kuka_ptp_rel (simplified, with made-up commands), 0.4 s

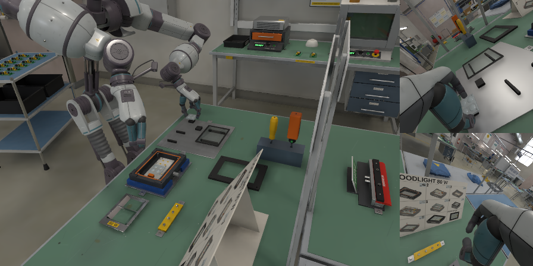R joints -22 129 17 107 69 -56 101, 702 -491 1108, 1 0 -100, 70 -72 1, 4, tips 25 41 133, 27 76 135, 9 54 93. L joints 70 56 -95 136 11 -83 95, 469 154 848, 3 0 -100, -99 -10 -3, 28, tips 21 -25 153, 22 -91 154, 9 -55 81. Torso joints 525. Base. Camera 1210 -996 1550, -44 73 -51, 87 50 -3

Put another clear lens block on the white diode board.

R: PTP_REL {A1 -0.30, A2 0.06, A3 0.04, A4 -0.18, A5 0.02, A6 0.13, A7 -0.02}
L: PTP_REL {A1 2.98, A2 -7.07, A3 2.44, A4 0.17, A5 5.17, A6 -7.30, A7 0.06}
L: GRIP(12.7)
